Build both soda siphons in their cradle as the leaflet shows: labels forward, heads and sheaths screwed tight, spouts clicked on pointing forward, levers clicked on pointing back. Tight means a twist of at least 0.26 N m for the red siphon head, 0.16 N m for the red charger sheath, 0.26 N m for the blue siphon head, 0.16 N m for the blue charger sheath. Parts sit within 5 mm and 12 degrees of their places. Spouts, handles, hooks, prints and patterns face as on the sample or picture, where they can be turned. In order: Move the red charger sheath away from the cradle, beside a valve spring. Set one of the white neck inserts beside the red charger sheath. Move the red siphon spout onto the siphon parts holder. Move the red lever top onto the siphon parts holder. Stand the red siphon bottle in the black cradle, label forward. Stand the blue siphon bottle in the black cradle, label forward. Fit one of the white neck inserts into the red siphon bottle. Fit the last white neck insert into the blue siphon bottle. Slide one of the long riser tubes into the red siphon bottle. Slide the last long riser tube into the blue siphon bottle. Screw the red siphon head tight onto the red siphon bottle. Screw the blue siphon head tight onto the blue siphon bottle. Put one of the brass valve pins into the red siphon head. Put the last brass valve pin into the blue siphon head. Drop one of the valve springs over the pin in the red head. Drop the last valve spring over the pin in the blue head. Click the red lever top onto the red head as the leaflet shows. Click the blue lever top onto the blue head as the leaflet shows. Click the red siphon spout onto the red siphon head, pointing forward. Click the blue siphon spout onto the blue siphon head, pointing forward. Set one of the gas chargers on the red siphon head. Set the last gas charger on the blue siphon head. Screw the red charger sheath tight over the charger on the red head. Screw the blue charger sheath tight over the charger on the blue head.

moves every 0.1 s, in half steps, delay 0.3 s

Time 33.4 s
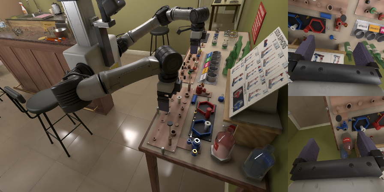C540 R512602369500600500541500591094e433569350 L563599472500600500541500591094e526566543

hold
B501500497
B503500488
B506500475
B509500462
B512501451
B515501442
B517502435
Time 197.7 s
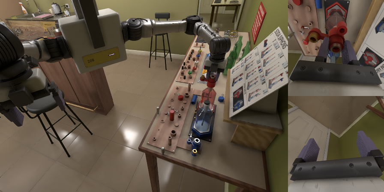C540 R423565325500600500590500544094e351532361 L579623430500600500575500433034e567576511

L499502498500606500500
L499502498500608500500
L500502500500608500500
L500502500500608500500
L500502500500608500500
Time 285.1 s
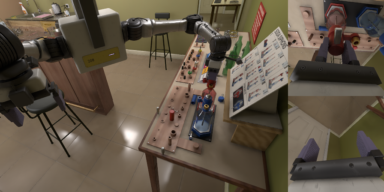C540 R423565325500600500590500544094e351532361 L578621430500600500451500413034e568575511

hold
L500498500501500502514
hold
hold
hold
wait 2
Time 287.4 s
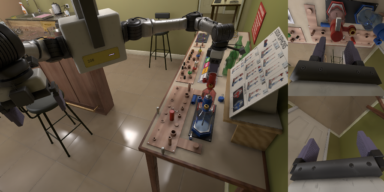C540 R426565325500600500589500545094e354532360 L579609433499600500452500412048e568572513

B510507562
B512507569
B512507572
B513507572
B512505569
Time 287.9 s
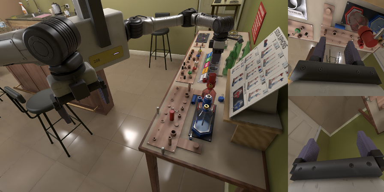C540 R463565328500600500578500563094e385532347 L591609465499600500471500404048e563572541

B511504563
B510504554
B508502543
B506501530
B503501515
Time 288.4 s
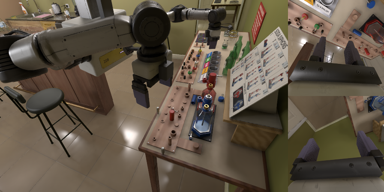C540 R503565338500600500561500579094e419532340 L595609501499600500494500400048e552572566

hold
hold
hold
hold
L500500500500500500514
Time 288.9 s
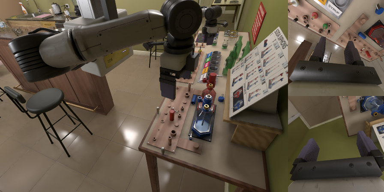C540 R515565343500600500555500583094e434532338 L595609512499600500501500400048e545572576

L501504496497494499500
L501510491494486500500
L501520485489476500500
L502528476484464497500
L502538465478450499500
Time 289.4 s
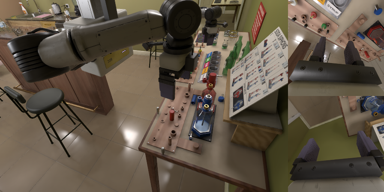C540 R515565343500600500555500583094e434532338 L595610511499600498506498400053e545572576

L504546458474440503500
L505550456470436505500
L506550453467434508500
L504552454466434512500
L504550454466436517500
